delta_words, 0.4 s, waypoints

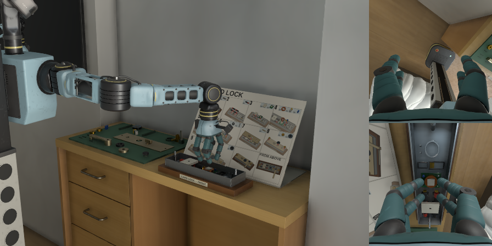R 83 530 1449, 2 100 -1, -63 0 -78, 24, tips 18 -20 131, 19 20 131, -19 20 131, -19 -20 131. L -727 356 2018, 0 100 0, 98 0 -18, 112, tips 19 66 131, 19 -66 131, -19 -66 131, -19 66 131. Base. Camera 613, 0 27 96, 100 0 0

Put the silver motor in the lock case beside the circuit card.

R left 7 up 4 away 13 ccw 4 close 3t500502500i500497500m500497500r500504499 L right 0 B500500500
